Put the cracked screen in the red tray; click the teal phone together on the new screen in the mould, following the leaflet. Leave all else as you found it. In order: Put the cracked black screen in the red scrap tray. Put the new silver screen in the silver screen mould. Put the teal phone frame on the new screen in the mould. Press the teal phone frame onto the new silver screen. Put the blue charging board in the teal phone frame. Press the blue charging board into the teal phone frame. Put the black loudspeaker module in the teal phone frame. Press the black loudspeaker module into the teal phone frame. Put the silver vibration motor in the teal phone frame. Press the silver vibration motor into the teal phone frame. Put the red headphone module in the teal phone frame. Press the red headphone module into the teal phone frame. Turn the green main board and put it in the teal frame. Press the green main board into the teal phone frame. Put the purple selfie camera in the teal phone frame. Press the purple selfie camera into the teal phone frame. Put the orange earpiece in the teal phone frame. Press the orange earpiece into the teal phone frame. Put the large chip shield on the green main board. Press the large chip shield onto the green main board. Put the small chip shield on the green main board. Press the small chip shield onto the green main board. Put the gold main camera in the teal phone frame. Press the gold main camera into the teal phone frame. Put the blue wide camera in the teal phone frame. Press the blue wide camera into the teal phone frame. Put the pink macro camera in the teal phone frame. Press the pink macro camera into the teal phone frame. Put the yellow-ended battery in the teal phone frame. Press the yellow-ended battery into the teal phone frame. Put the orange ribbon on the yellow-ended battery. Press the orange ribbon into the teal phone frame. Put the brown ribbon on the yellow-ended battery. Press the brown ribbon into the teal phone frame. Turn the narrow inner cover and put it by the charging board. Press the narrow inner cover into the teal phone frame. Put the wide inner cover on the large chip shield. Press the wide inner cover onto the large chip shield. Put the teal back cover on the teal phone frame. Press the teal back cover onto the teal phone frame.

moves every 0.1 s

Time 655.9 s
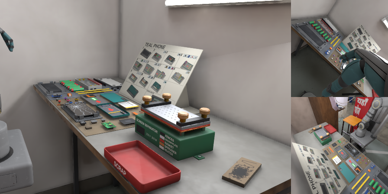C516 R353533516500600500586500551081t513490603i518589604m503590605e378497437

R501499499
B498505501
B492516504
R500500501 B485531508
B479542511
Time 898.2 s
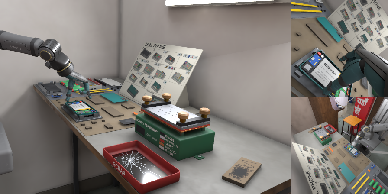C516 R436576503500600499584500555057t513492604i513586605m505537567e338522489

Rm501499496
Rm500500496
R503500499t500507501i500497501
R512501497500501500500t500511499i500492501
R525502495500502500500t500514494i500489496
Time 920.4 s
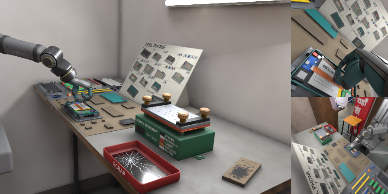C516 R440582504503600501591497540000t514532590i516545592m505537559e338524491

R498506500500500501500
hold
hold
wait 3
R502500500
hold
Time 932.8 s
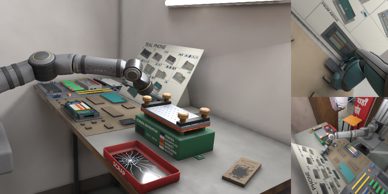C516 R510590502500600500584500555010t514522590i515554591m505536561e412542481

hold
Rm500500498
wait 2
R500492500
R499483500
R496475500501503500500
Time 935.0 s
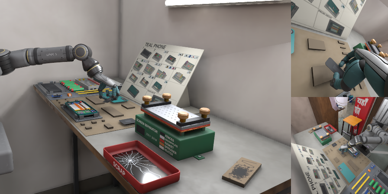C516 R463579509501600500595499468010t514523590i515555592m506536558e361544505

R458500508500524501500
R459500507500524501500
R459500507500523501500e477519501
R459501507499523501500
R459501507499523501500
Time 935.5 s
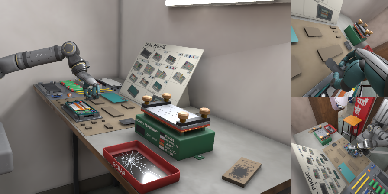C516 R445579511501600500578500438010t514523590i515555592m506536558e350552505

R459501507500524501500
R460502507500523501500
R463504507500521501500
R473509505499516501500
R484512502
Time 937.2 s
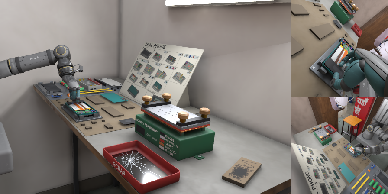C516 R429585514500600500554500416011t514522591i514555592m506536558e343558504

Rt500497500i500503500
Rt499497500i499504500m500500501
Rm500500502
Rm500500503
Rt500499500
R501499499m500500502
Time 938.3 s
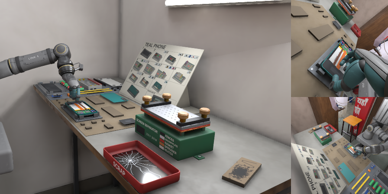C516 R429583514500600500554500416018t514518590i514560592m505536562e343558504

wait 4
R501499499
hold
hold
R501500499t501505500i501495500
hold
Ri501495500
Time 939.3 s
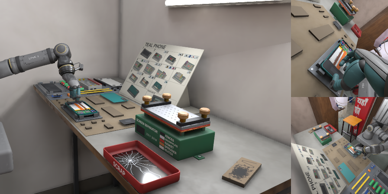C516 R429583514500600500554500416013t514521591i514557592m505536562e343558504

Ri500495500
R500505499t500502500i500495500
R500509499t500502500i500495500
R501512499t500503500i501495500
R501512499t500503500i501495500
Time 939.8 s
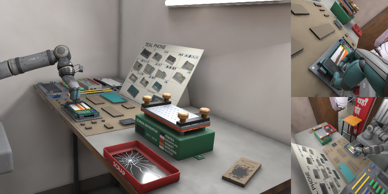C516 R429585514500600500554500416006t514525590i515550591m506536562e343559504

R501511500t500503500i500495500
R501511500500500500500t500503501i500496501
R501511501t500502501
R501512501t500502502i500498502
Rt500502502
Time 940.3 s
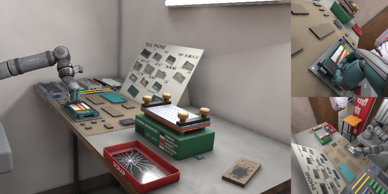C516 R429586513501600500554500416000t514531588i516542589m506536562e343559504

Rt500502502
hold
R501510500t500502502
R501505500
R501498500
R501493500t501502502
R501490500t501503502
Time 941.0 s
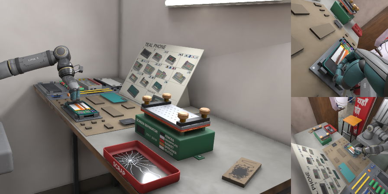C516 R429585514500600500554500416000t514533590i516543591m506536562e343558504

R501490499t501504500
Rt501505497i501494497m500500499
Rt502511493i503489493m500500497
Rt502515490i503485489
Rm500500497
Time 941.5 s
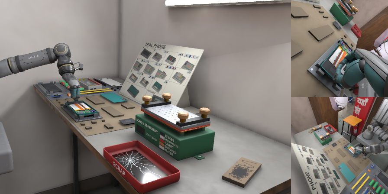C516 R429583514500600500554500416000t515534591i516542591m506536560e343557504

R501499499t502514490i503487490
R505495496t501506496i501496496m500500499
R512490492t499489502i498515501m500500502
R527490482t497475501i497528501m500501503e520495504
R540494472t498476502i497527501m500500504e529494505
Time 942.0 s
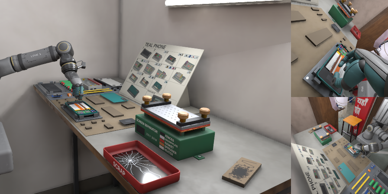C516 R434580511500600500554500416016t513520592i514561593m506537561e346555505

R551498464t499483500e538494505
R556500461t500492499i499506499e545494504
R557500460t500497499i499501500
R558501460
R557501460i500499500
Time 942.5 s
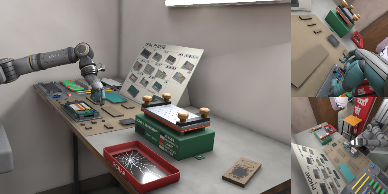C516 R458580495500600500554500416032t513508591i513571592m506536563e364552507

R558500460e554494490
R557500460501501500500e555494485
R556501461e553498482
R548506466
R538512473
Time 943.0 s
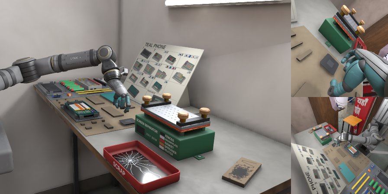C516 R482581480499600500553501415032t513508591i513570592m506536563e387550501

R524518483
R513519491
R505513497
R502507499
hold
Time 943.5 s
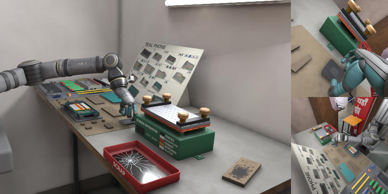C516 R486587477499600501554501416032t513508591i513570592m506536563e393552499

hold
hold
R500503500
R500506501499499499500
R500508501
R500508501
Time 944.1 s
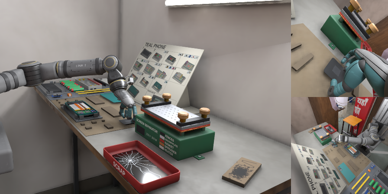C516 R486589478500600500554500416032t513508591i513570592m506536563e392553500

hold
R500503500
hold
Rt500503499i500497499
Rt501505499i501495499
hold
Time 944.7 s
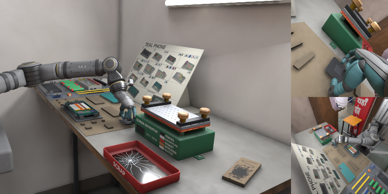C516 R486590478501600500554500416030t513510591i513568591m506536563e392554500

Rt501504500i501495500
Rt500502500i500499500m500500499
Rm500500498
Rm500500497
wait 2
R500493499
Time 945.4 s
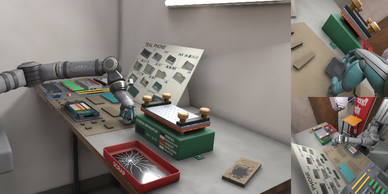C516 R486590478501600500554500416026t513513590i513567591m506536560e392554500

R499484499
R496476500i500498500m500500499
R490474502t500502500
R475479506e477494510
R460485510e462500516
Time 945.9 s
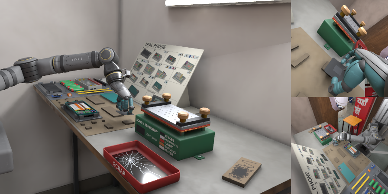C516 R481581479501600500554500416026t513513591i513566591m506536559e389550501

R446492514
R439496516
R436499517500501501500
R436500516
R442502515e445511504
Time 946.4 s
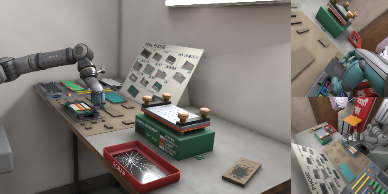C516 R455580485501600500554500416026t513513591i513566591m506536559e365551507

R450504512
R466509508
R481512504
R493511502
hold
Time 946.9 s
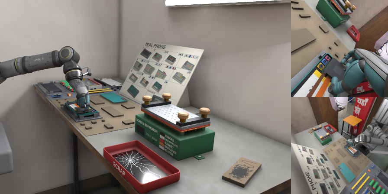C516 R443583487500600500554500416026t513513591i513566591m506536559e351556506

hold
hold
hold
R501501499501500497500
R501502499503499493500
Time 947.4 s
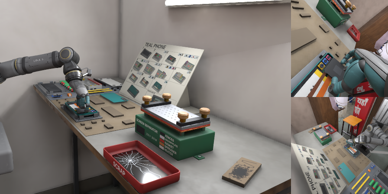C516 R444584487502600500554499416026t513513591i513566592m506536559e351556506

R500503499504499491500
R500503500504499491500
R500502499502499494500t500501500i500499500
Rt500498500i500502500m500500502
Rt500496500i500503500m500500504
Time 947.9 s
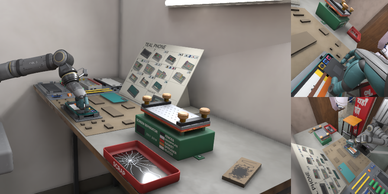C516 R444585487511599505555498416026t513513591i513566592m506536559e346558505

Ri499504501
R501500500
Ri500501500
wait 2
R501496499
R501493498
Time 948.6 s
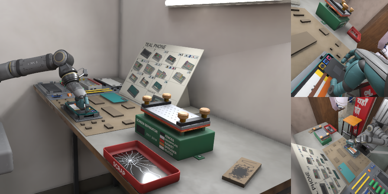C516 R444585487511599505555497416032t513509591i513570592m506536563e346558505

R505492492495501501500
R509494486490502502500
R512496483486502503500
R511497483486501503500
R507498488
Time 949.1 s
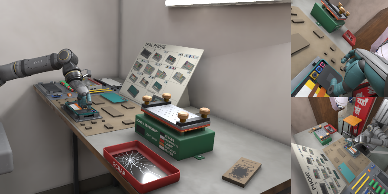C516 R447582482509599491554488416032t513509591i513570592m506536563e351559506

R504498493495500501500
hold
hold
hold
R500505500e500506501
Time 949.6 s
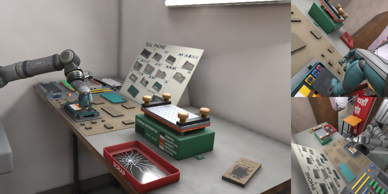C516 R448582481508599487554484417032t513509591i513570592m506536563e352560506

R500510500
R500513501
R500511501
R500511501t500499501
R501511500t500498501
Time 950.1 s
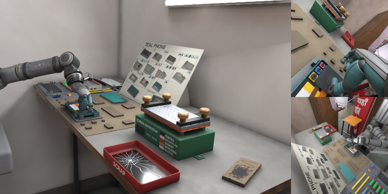C516 R447584481509599488554485417029t513511591i513570592m506536563e352561506

R501512500t500497501
R501512499t500496501
R501512499t500495501
hold
Rt500494502
R501511499
R501506499t500493502
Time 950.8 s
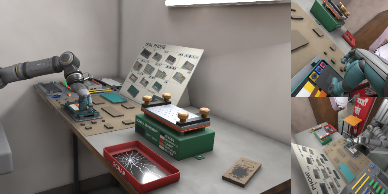C516 R447584481508599489554486417029t513511591i513570592m506536563e352561506

R502500498
R502495498t499492501
R501492498
R501492499499500499500
Rt500501500
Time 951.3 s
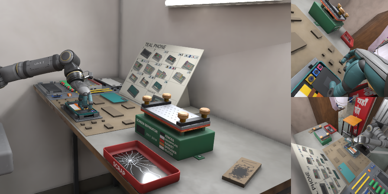C516 R448582481508599487554485417037t512504592i513570592m506536563e352560506

Rt501504499
hold
Rt500503499
R500499499
R500494499
R500487499
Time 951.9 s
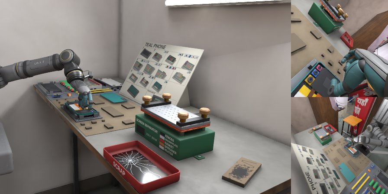C516 R448581481509599487553484417032t513509591i513570592m506536563e352560506

R501484500
R501484500
R501490499
hold
hold
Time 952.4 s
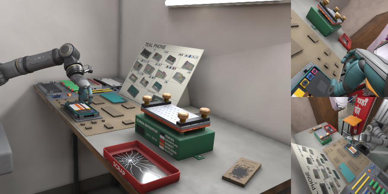C516 R448576481509599487554485417032t513509591i513570592m506536563e353557506

hold
R501500500
Rt500499503i500502504m499500503
Rt501494509i501509510m499504519
Rt501488512i503515512m498524537
Rt499485509i504513508m498544537
Rt500488504i504509502m498544522
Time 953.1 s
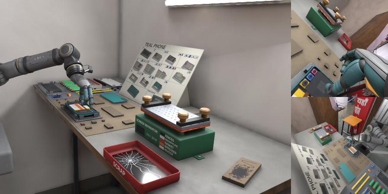C516 R448576481509599487554484417053t514500602i514584604m503547592e353557506

Rm501532506
Rt500497499m501516500
hold
hold
hold
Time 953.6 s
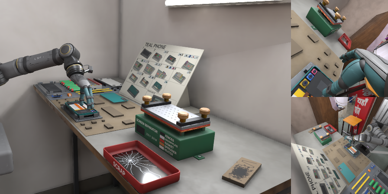C516 R448576481509599487554484417081t513490603i518590604m504589605e353557506

hold
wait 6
R503500508500495501500e498500500
R505500518500490502500e499500500
R508499528500483503500
R509500533501480504500
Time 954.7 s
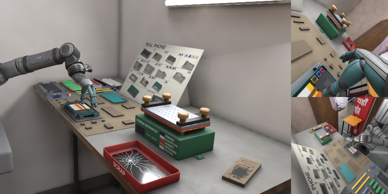C516 R449576487508599488564486424081t513490603i518590604m504589605e352557506

R510499536501477504500
R510500538501477504500
R510500538501477503500
R510500538501477503500
R510499538501477503500
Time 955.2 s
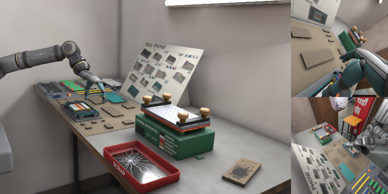C516 R453576504506599491586490450081t513490603i518590604m504589605e351551506

R510499538501477503500e502488498
R511499538502477503500e504488498
R511500537502477503500e506488498
R510500537502477503500
R510499537501477502500
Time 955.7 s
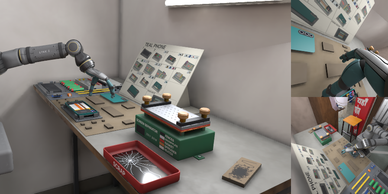C516 R456576520504600494598495481081t513490603i518590604m504589605e353546505

R510499537502477502500
R510499537502477502500
R510500538502477502500
R510500538502477502500
R510500538502477502500e520492497
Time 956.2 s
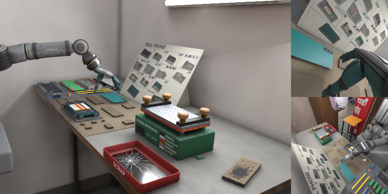C516 R459576535502600496599498512081t513490603i518590604m504589605e360540504

R511499537502477501500
R511500537502476501500
R510501536503477501500
R509507533503479501500
R508514528502483501500
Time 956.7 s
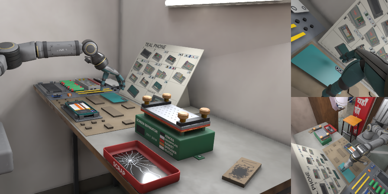C516 R463577553501600500588499547081t513490603i518590604m504589605e370537502

R506519519502488501500
R503519510
R501513504501497500500
hold
hold
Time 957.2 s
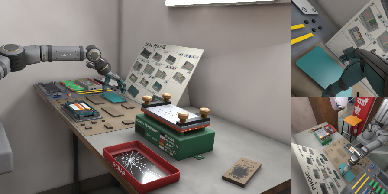C516 R464583557501600501584499554081t513490603i518590604m504589605e374539502

R501500499
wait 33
R500504499
R499509499
R499513499e496507503
R499512498
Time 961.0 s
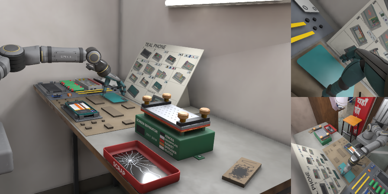C516 R464585557501600501584499554081t513490603i518590604m504589605e374540503

R500508498
hold
hold
R501500499t500508502i500497501m500497500
Rt500511501i500495501m500495500
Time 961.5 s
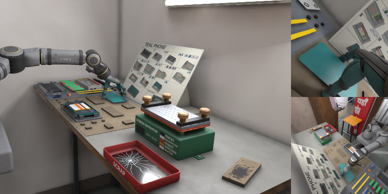C516 R463588556501600501584499554081t513491603i518589604m504589605e373541503

Rt500509501m500495500
Rt500506500i500494500m500495500
Rt500500501i500499500m500494500
Rt500505501i500498501m500499501
Rt500507501i500498501
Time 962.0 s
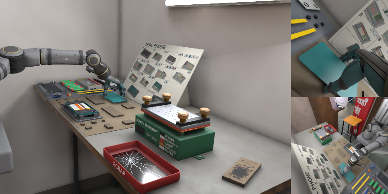C516 R463588556501600501584499554075t513497605i518585605m504584605e373541503

Ri500497501m500501500
Rm500499500
hold
hold
R501493500
R500485500
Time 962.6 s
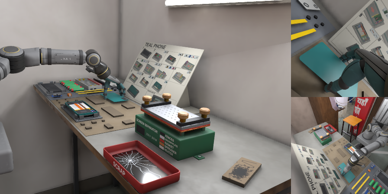C516 R463587557501600501584499554074t513499605i518585605m504586605e373541503

R500477499
R499475497
R497475492
R494477485
R486482470e473481495
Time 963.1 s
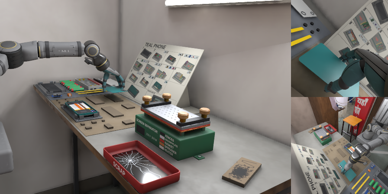C516 R462577553501600501584499554074t513499605i518585605m504586605e372536502

R478489456e462477493
R472494444e455473489
R469498438e456472485
R468500435e459472481
R468501435e462474478
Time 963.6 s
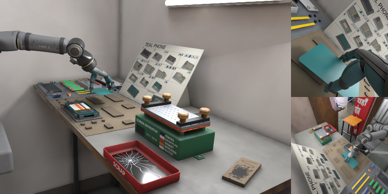C516 R451575529501600501584498554074t513499605i518585605m504586605e355525496

R468500435e465476476
R468500437e467480476
R470501441e471485478
R474503448499500501500
R482508463
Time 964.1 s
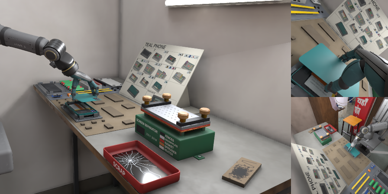C516 R439575504501600501584499554074t513499605i518585605m504586605e342517486

R490511478
R496510490
hold
R501502498499500500500
hold
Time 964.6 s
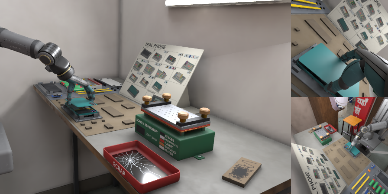C516 R437578500500600500584499554074t513499605i518585605m504586605e340516484

hold
R501502500501500501500
R501505499502500502500
R501508499503500502500
R501508499504501502500
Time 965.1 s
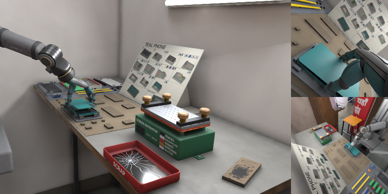C516 R437580500499600502584500554074t513499605i518585605m504586605e342515484

R501508499504501502500
R501508499504500502500t500503500
Rt500501500i500499500m500499500
Rt500499500i500501500m500501500
Ri500502500m500502500
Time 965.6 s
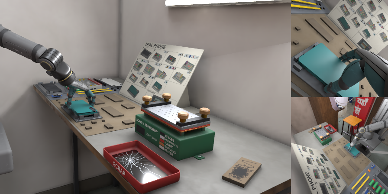C516 R438583500497600506584499554075t513498604i518586605m504585605e344513483

Rt500499500i500502500m500503500
Rt500498500i500502499m500503500
Rt500494499i500503499
Rt500494499i500502499
Ri500502499
